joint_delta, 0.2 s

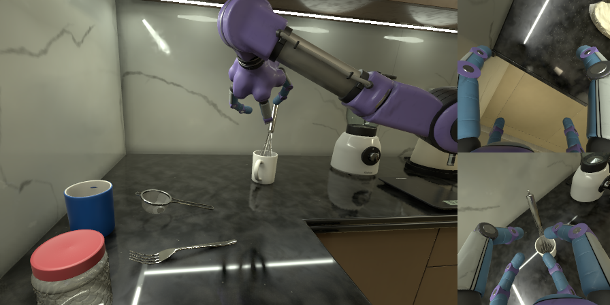R joints 39 11 76 9 -150 -70, 611 -566 1045, -21 -80 -56, -29 60 -74, 60, tips 0 -39 179, 40 0 179, 0 40 179, -40 0 179. L joints 55 0 61 111 158 -159, 736 258 1012, 0 0 -100, 0 -100 0, 195, tips 0 110 179, 110 0 179, 0 -110 179, -110 0 179. Camera 654 102 1083, 7 -96 -27, -100 -8 5

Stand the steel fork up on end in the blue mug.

R500492529570490654501i500500501m500500500r500500500 L500500500500500500500
